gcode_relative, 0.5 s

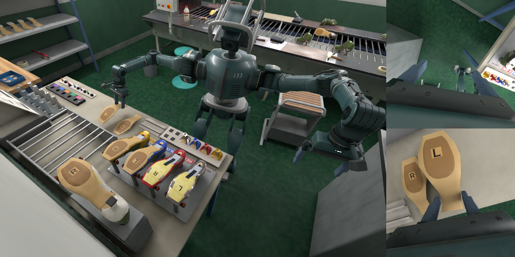R 276 -592 876, 26 -8 -96, -29 -96 0, 51. L 534 393 1127, 0 0 -100, 0 -100 0, 110. Base. Camera 970 127 1620, -65 -22 -72, -35 94 3

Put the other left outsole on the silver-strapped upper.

T1 G91 G1 X28.4 Y55.5 Z83.9 A-0.4 B-1.4 C0.6 S40.4
